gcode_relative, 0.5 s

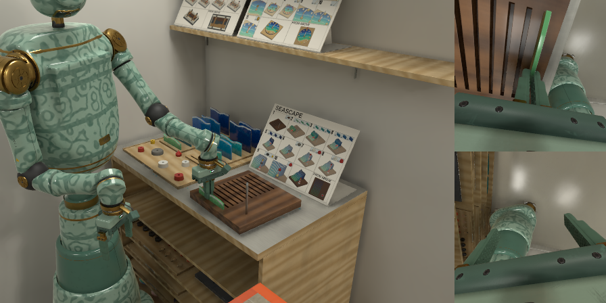R 333 -241 922, 0 0 -100, 0 -100 0, 110. L 481 115 931, 1 0 -100, -52 -85 -1, 5. Base. Camera 1010 -1096 1707, -32 85 -41, 93 36 1

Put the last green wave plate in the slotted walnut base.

T2 G91 G1 X0.3 Y-0.1 Z0.0 A0.0 B0.0 C0.0 S20.0
